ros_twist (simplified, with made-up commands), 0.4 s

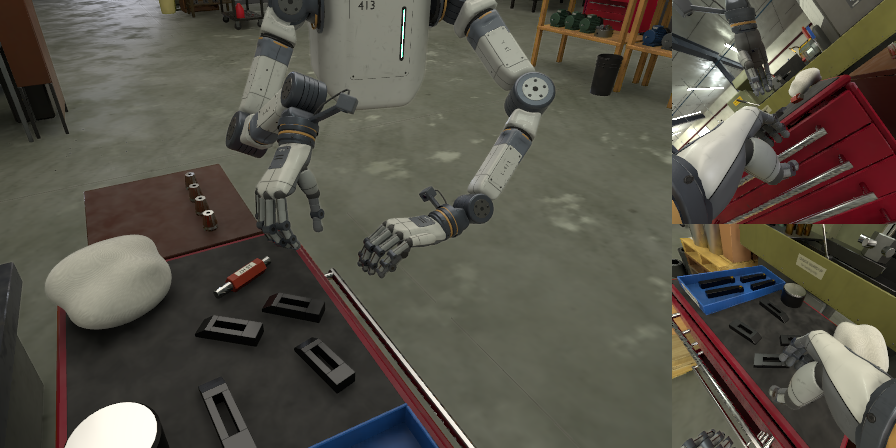R 492 -226 214, 26 23 -94, 64 -77 -1, 42, tips 15 18 124, 21 75 125, 4 75 125, -13 76 122, -27 78 109. L 433 -93 80, 19 -65 -74, -19 72 -67, 38, tips 15 -20 124, 21 -73 125, 4 -73 125, -13 -73 122, -28 -76 109. Camera 1109 -290 626, -83 15 -54, 19 98 -2

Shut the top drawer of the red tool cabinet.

right_twist: {linear: {x: 0.000, y: 0.000, z: 0.000}, angular: {x: 0.00, y: 0.00, z: 0.00}}
right_gripper: {position: 0.042}
right_thumb: {thumb_x: 0.000, thumb_y: 0.000, thumb_z: 0.000}
right_index: {index_x: 0.000, index_y: 0.000, index_z: 0.000}
right_middle: {middle_x: 0.000, middle_y: 0.000, middle_z: 0.000}
right_ring: {ring_x: 0.000, ring_y: 0.000, ring_z: 0.000}
right_little: {little_x: 0.000, little_y: 0.000, little_z: 0.000}
left_twist: {linear: {x: -0.009, y: 0.036, z: 0.011}, angular: {x: 0.00, y: 0.00, z: 0.00}}
left_gripper: {position: 0.040}
left_thumb: {thumb_x: 0.000, thumb_y: 0.000, thumb_z: 0.000}
left_index: {index_x: 0.000, index_y: 0.000, index_z: 0.000}
left_middle: {middle_x: 0.000, middle_y: 0.000, middle_z: 0.000}
left_ring: {ring_x: 0.000, ring_y: 0.000, ring_z: 0.000}
left_little: {little_x: 0.000, little_y: 0.000, little_z: 0.000}
